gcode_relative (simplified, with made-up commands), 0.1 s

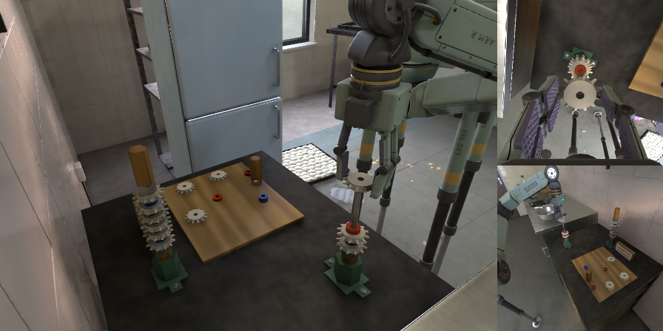R 684 138 238, 0 0 -100, 6 -100 0, 53. Base. Camera 1101 343 525, -57 -64 -51, -73 69 -5

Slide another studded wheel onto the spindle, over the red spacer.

G91 G1 X0.1 Y0.0 Z-9.7 A0.0 B0.0 C0.0 S47.9
